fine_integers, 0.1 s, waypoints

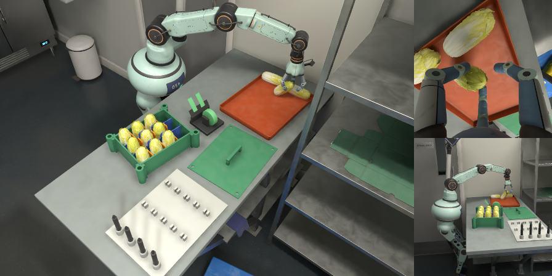R 645 242 102, 7 0 -100, 44 -90 3, 52, tips 0 -35 146, 27 15 145, -31 17 146. Base. Camera 1125 -1050 1152, -42 53 -74, 78 63 1
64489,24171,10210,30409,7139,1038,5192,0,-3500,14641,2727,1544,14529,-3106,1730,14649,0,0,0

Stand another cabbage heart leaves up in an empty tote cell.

61532,24287,11247,30570,7144,120,3647,0,-3212,14572,2794,1590,14572,-2830,1323,14549,4,-29,0
